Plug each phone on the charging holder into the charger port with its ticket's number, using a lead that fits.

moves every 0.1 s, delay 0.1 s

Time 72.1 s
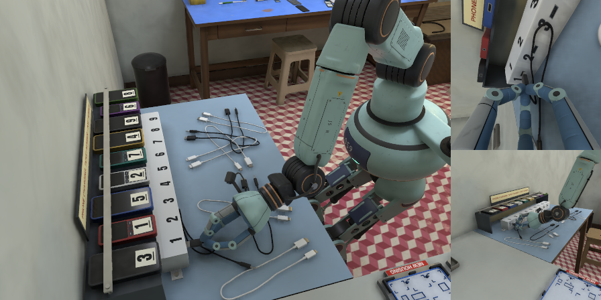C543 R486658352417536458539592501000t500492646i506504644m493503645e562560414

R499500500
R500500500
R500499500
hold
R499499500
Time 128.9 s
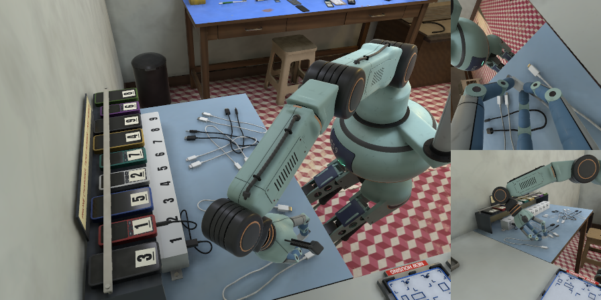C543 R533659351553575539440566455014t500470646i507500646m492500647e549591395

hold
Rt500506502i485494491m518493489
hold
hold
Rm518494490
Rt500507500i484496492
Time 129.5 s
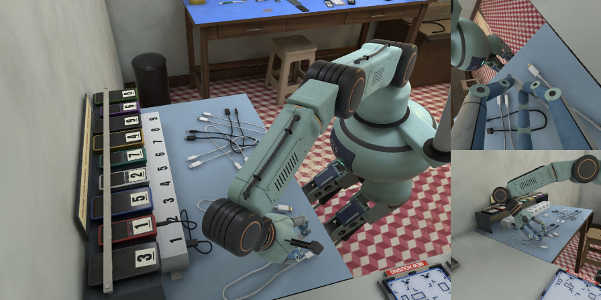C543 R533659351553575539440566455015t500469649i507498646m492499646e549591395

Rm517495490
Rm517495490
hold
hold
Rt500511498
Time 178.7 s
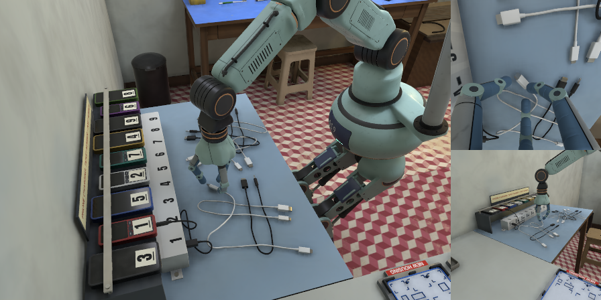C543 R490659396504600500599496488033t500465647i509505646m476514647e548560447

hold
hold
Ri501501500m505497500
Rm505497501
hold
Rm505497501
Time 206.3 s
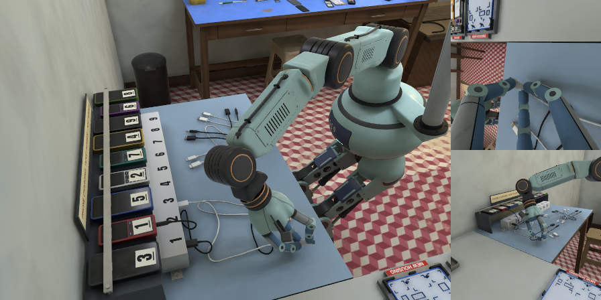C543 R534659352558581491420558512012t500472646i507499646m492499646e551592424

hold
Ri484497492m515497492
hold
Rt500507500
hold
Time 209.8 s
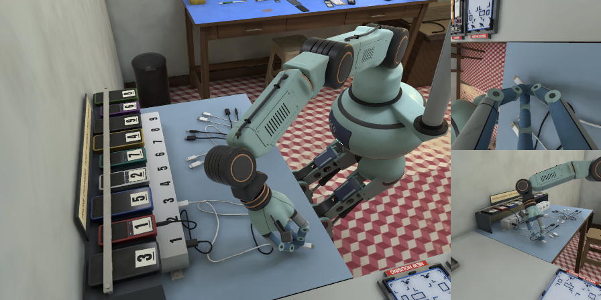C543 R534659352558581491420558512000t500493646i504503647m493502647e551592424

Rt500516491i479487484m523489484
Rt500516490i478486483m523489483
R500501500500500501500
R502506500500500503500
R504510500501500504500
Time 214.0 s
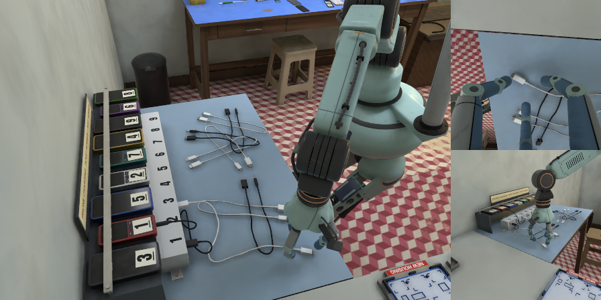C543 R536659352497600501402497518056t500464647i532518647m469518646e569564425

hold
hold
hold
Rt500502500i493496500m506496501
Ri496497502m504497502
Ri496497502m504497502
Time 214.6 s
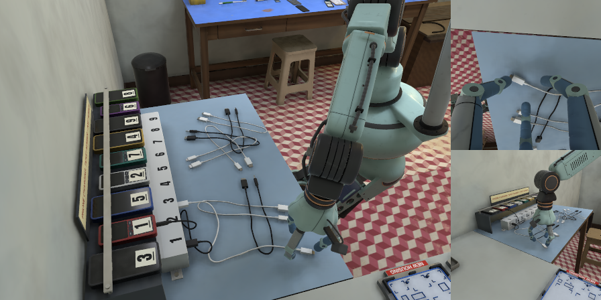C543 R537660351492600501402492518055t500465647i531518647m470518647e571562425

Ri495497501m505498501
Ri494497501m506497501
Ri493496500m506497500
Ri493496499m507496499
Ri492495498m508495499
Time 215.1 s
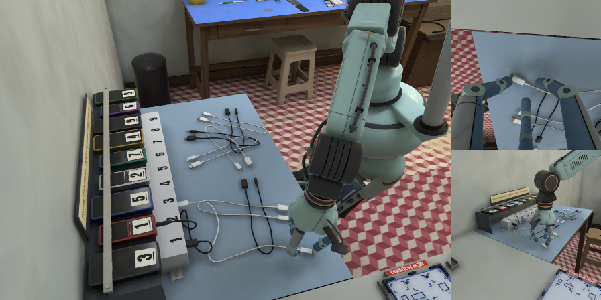C543 R537660352492600501402492518041t500466647i523513649m477513649e571562425

Ri492495498m507496499
Ri493496498m507496498
Ri496498499
hold
R500501500
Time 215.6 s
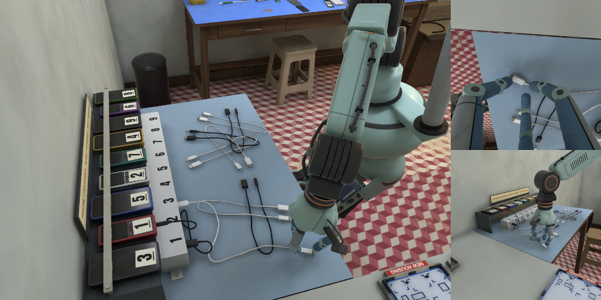C543 R537660352492600501402492518026t500466647i512507647m487507647e571562425

R501505500500501497500
R501509500500502495500
R500509500500502497500
R500508500
R500506500
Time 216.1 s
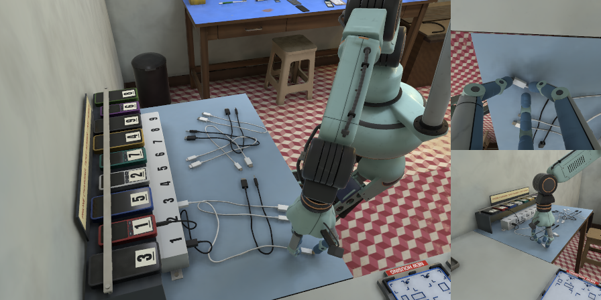C543 R537663351496600501402496521025t500466647i512507647m488507646e570565424

R500505500
R500503500
hold
Rt500500499
hold
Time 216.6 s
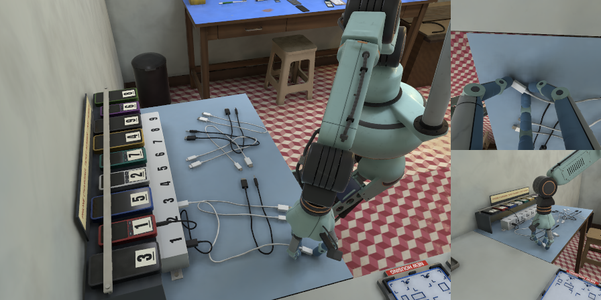C543 R537665351497600501402496521025t500466647i512507647m488507646e570565423

Rt500501499
hold
Rt500501500i494497499m505497499
Rt500501501
Rt500501502i494497499m506497499
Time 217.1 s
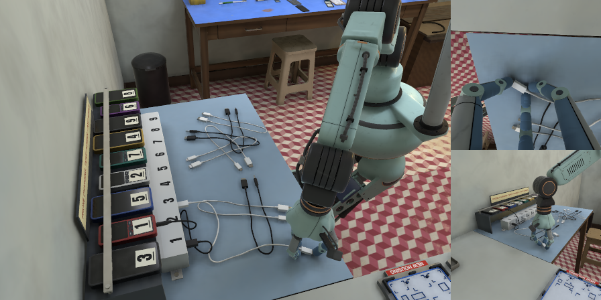C543 R537665351496600501402496521023t500467646i511506647m489506646e570565423

Ri493496498m506497499
Rt500500501i492496497
Ri491495496m507496498
Rt500500499i490495494m509496496
Rt500500498i490495494m511496494
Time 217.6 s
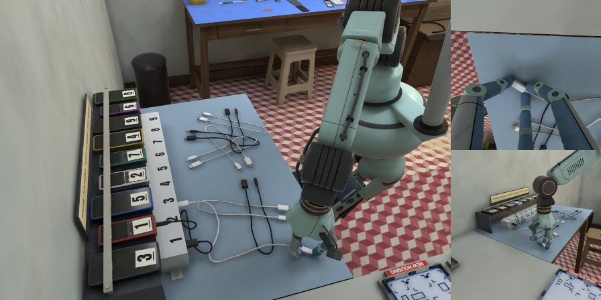C543 R537664351497600501402496521019t500466648i508504647m491504648e570565423

Rt500499497i489496494m511497494
hold
hold
Rt500503502i496501498m504501498
Rt500504503i494502497m506502497
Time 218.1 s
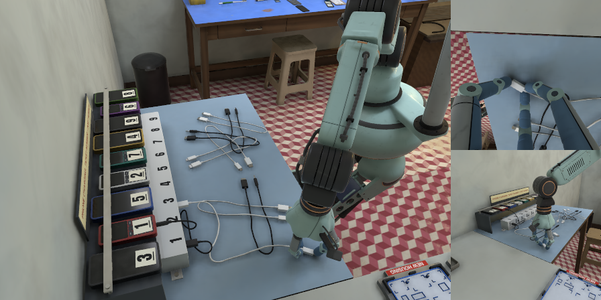C543 R537665351497600501402496521019t500464645i508502647m492502647e570565423

R499499500499500498500t500502501i499501500m502501500
R498497500498500494500t500505500i499501500m501501500
R496495501497500489500t500506498i493497497m507497497
R496494501496500485500t500512496i485492490m515492490
R495495501496501483500t500517493i477488484m523488484
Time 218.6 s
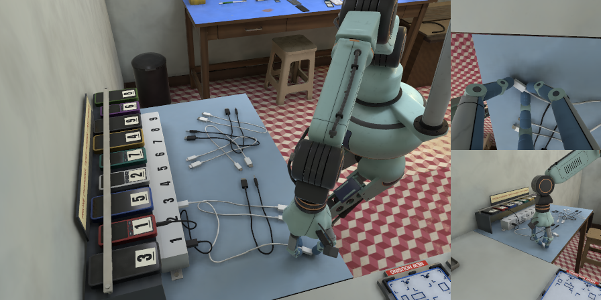C543 R537663352505600499402505521017t500470647i509504647m491504647e567566424

R496496501496500482500t500514494i477489484m523489484
R496496501496500481500
R496497500496500481500
R496498500495500482500
R496499500495500482500
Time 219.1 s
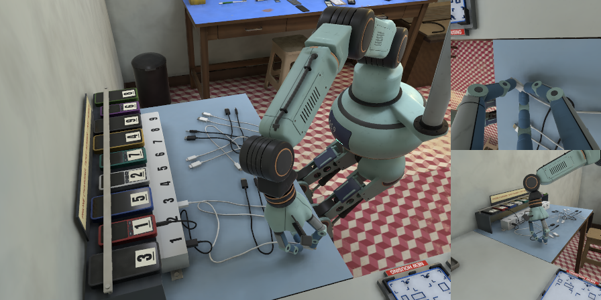C543 R535661352538592492410538519012t500473645i507500645m493500645e558576425

R497500501496500482500
R497500501496500484500
R498500501497500487500
hold
hold
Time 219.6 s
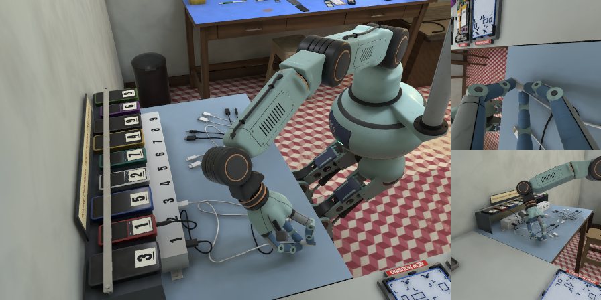C543 R535660352563576487425565515012t500473645i507500645m493500645e550593425

hold
hold
hold
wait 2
R500501499
hold
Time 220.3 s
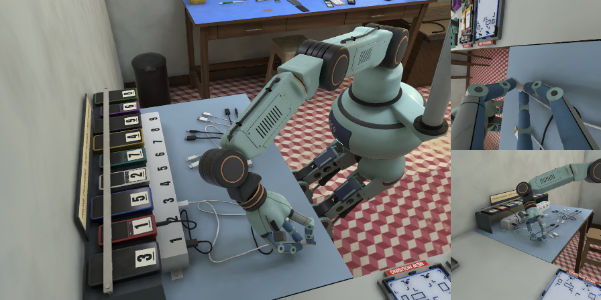C543 R535660352564575487426566515012t500473645i507500645m493500645e549594425

hold
hold
Rt500506502i482493489m518493489
Ri486495492m514495492
hold
hold
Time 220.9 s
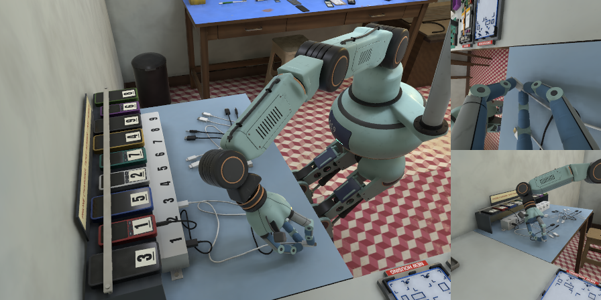C543 R535660352564575487426566515012t500473648i508499645m492499645e549594425

Rt500502501i486497493m515498493
Ri486498493
Rt500502501
hold
hold
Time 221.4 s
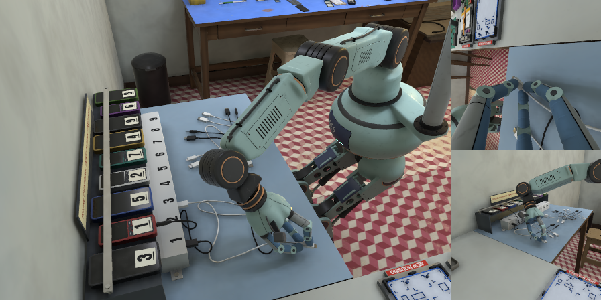C543 R535660352564575487426566516010t500477649i508499645m492499646e549594425

hold
Rt500511498
Rt500510499
Rt500508499
Rt500502500
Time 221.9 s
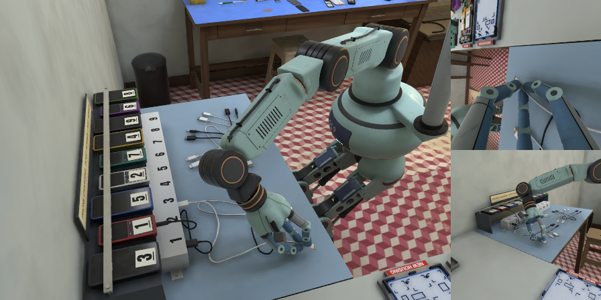C543 R535660352564575487426566516006t500482649i508499646m492499646e549594425

Ri487497493
Rm515497492
Ri487498493
hold
hold
Rt500517492
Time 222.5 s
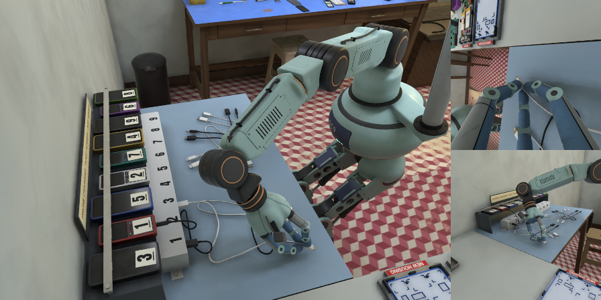C543 R535660352564575487426566516006t500483650i508500646m493500646e549594425

Rt500519491
Rt500519490
Rt500518489i488496493m512495493
Rt500515491i488494493
Rt500512494
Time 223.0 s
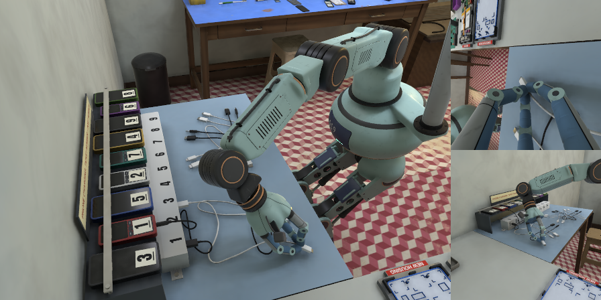C543 R535660352564575487426566516000t500497643i509504647m493503647e549594425

hold
hold
hold
Rt500496502i495498498m505497498
Rt500503498i487493492m513493492
Rt500509495i479489486m520489486
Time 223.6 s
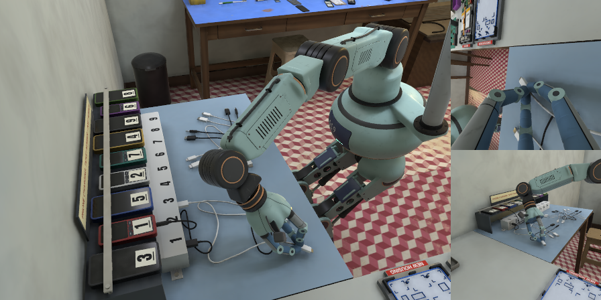C543 R535660352564575487426566516000t500497644i510504648m493503647e549594425

Rt500513492i476488483m523488483
hold
hold
Rt500491503i499501500m501500499
Rt500488504
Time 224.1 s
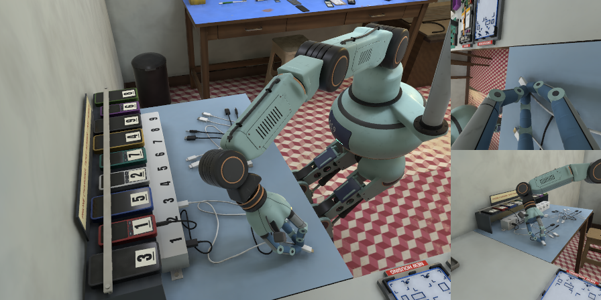C543 R535660352564575487426566516000t500497644i509504647m493503647e549594425

Rt500488504
hold
Rt500503499i498500499
Rt500506498
hold
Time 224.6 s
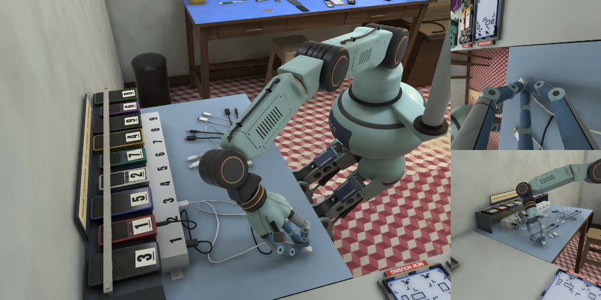C543 R535660352564575487426566516005t500488647i510504648m492503647e549594425

hold
hold
R494485499496509498500
R487470498492518497500
R482463498490525497500
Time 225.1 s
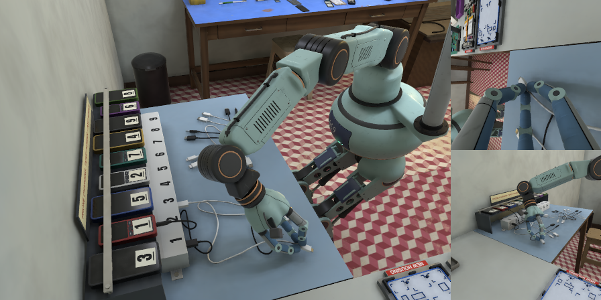C543 R533656351564574478429568519003t500491646i510504648m492504647e549591427

R481467497490530498500
R480473496491533498500
R480477496492534499500
R480482496494534499500
R480485495496534500500
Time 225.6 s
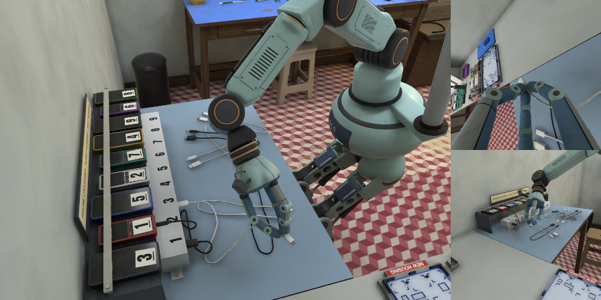C543 R522640347541564435450575542003t500491646i510504648m492504647e550563442

R480488494497534501500
R480489494498534501500
R479491493499534501500
R478493492501534501500
R477495491502534501500
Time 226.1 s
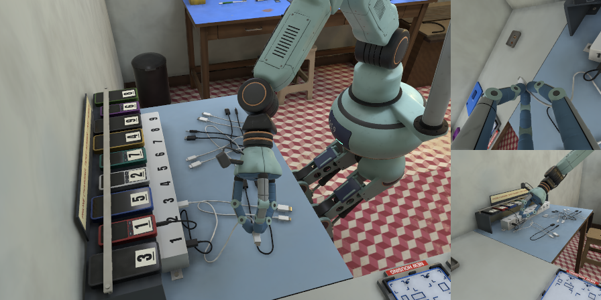C543 R509634343493560421484578561003t500491646i510504648m492504647e559548448

R478497491502532501500
R483498492501525500500
R489500494501518500500
R491499494500513501500
R491498493499512501500
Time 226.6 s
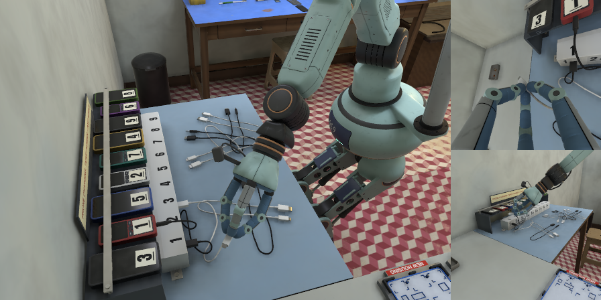C543 R499633340459562434514576563003t500491646i510504648m492504647e565547444

R490499495498512501500
R488501494498516502500
R481503491497525502500
R476505489496532501500
R474508488495534501500
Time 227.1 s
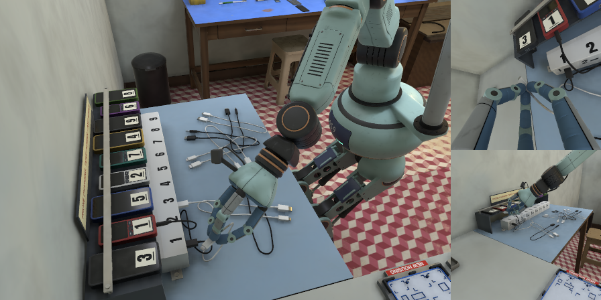C543 R491633337437559449533579551003t500491646i510504648m492504647e566552437

R475510489495532500500
R476512490494528499500
R483510493495521500500
R492506497497510501500
R498501499
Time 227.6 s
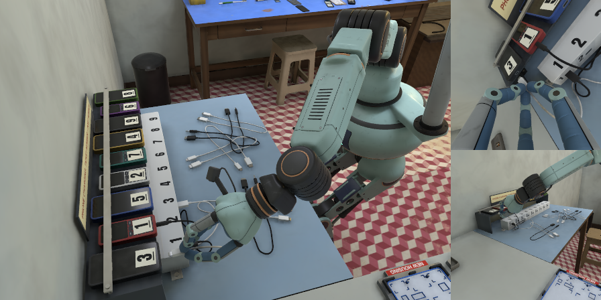C543 R479638333421557479553582523003t500491646i510504648m492504647e566574421

hold
R500500500500500500500
hold
hold
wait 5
R496499498502501499500
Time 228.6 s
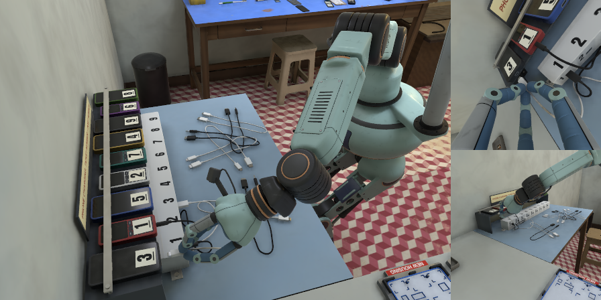C543 R479638333420556479552582522003t500491646i510504648m492504647e566575420

R494499497504501499500
R495500498
R497500499
R497500500
R497501499
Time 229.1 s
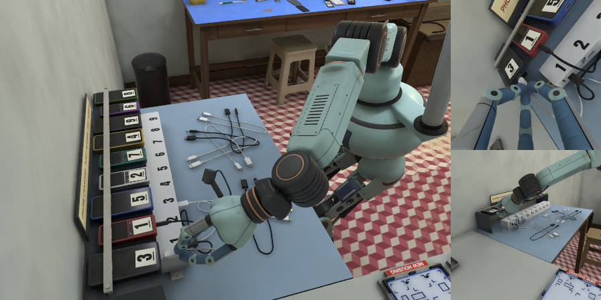C543 R477638332420558482553581524003t500491646i510504648m492504647e565579418

R497500499
R497500499
hold
R498500500
R498500500
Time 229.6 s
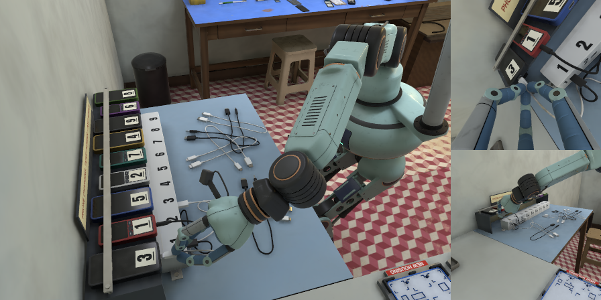C543 R476638332420558482553581524003t500491646i510505648m492504647e565581418

R498500500
hold
hold
R499500501
R500500501
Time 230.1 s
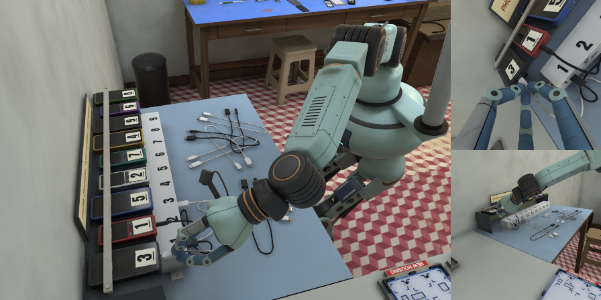C543 R476638332420558482553581524004t500491646i510505648m492504647e565581418

R500499501
hold
hold
R500501500
hold
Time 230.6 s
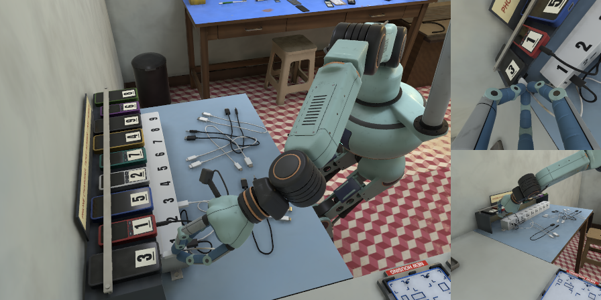C543 R476638332420558482553581524004t500491646i510505648m492504647e565580418

hold
R501500501
hold
hold
R500500500500500499500
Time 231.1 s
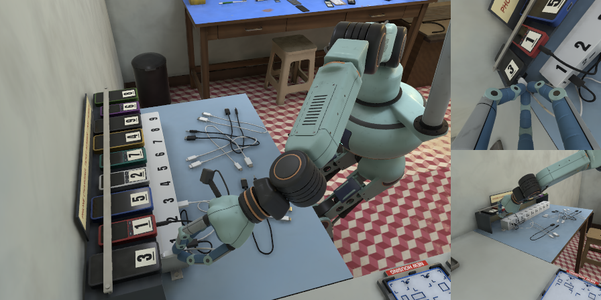C543 R476638333420558482553581524004t500491646i510505648m492504647e565580418

hold
hold
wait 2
R500499500
R500498499
hold
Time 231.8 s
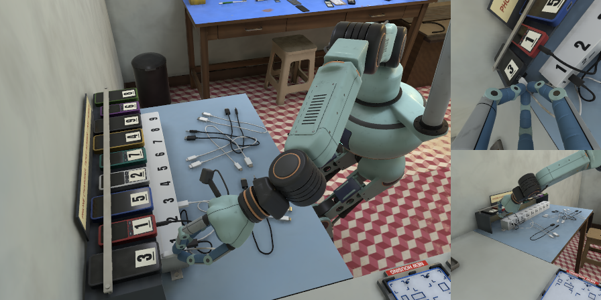C543 R476638333421558482554581524004t500491646i510505648m492504647e565580418

R499500499
R498500500
R497500500
hold
hold
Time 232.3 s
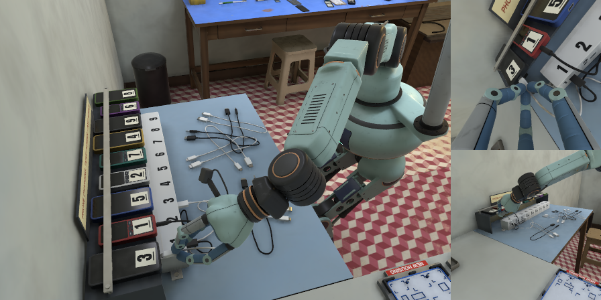C543 R476638332421558482554581524004t500491646i510505648m492504647e565580418

hold
R500500500
R502500500501500501500
R502500499506500502500
R501500499511500503500
R501500499508500502500
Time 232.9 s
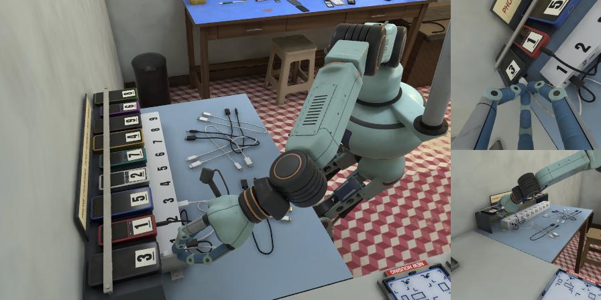C543 R476638332420558484553580527004t500491646i510505648m492504647e565582417

R501501499503500501500
hold
R500500500
hold
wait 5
R499501499
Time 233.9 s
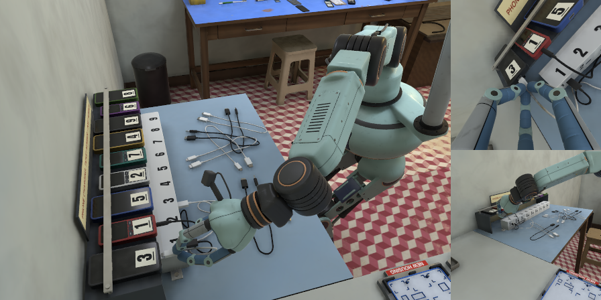C543 R476638332419557488551579533004t500491646i510505648m492504647e566585416

hold
R498500499
R497499500
R498500500
Rt500501500
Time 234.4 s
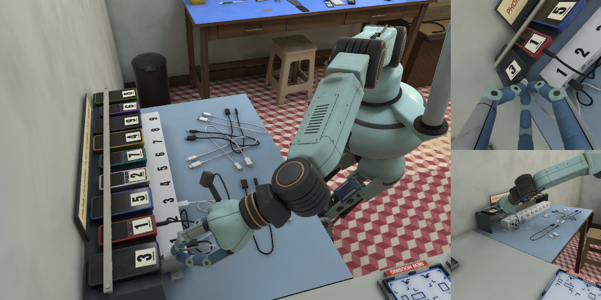C543 R475638332419557488551579533003t500491646i510505648m492504647e566587415

Ri498500499
Ri499500499m502500499
hold
Rm501500499
hold
R502500500i499500500
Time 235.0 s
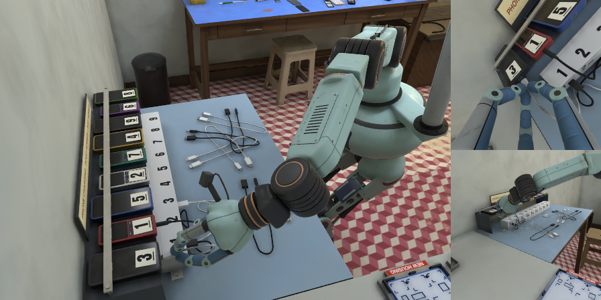C543 R475638332419557488551579533004t500492646i511505647m492504647e565587415

R504500501
R505499501
R504500501
R502500501
hold
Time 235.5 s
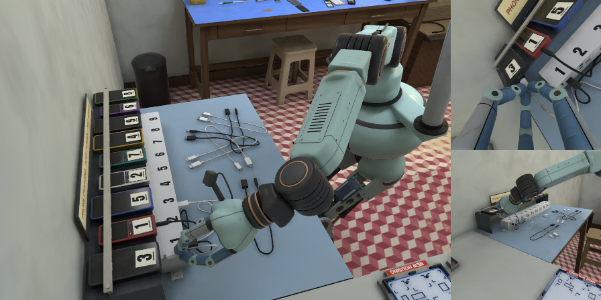C543 R477638332419557488551580533004t500492646i511506648m492504647e566585416

hold
hold
hold
Rt500502499i491496495m509495493
Ri485492490m511494491
Ri486493491
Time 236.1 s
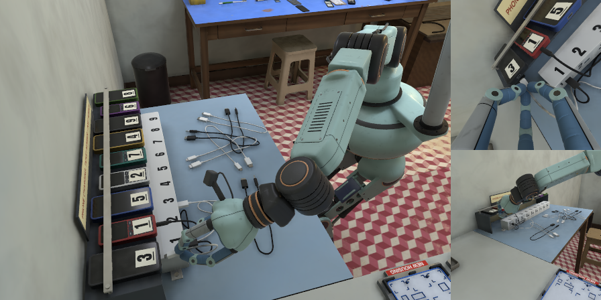C543 R477638332419557488551579533002t500492646i510505647m492503646e566584416

Rt500503499i488495493m511496493
Rt500505498
Rt500507498i489496494
Rt500508497
hold
hold
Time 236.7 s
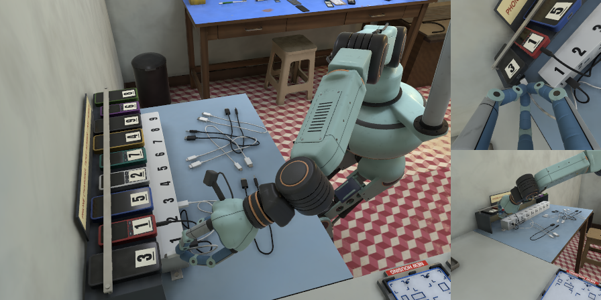C543 R477638332419557488551579533000t500495646i508504646m492503645e566584416

R501501500504498505500
R501503500507496509500
R501503500508495511500
R501502501508495512500
R501502501509495512500
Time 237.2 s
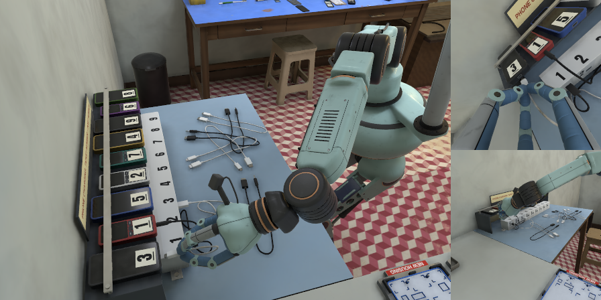C543 R477638332413547488538582543000t500496645i508504646m491503645e567584415

R501503500508496511500
R501502500505498507500
hold
hold
hold
R499501499495498502500
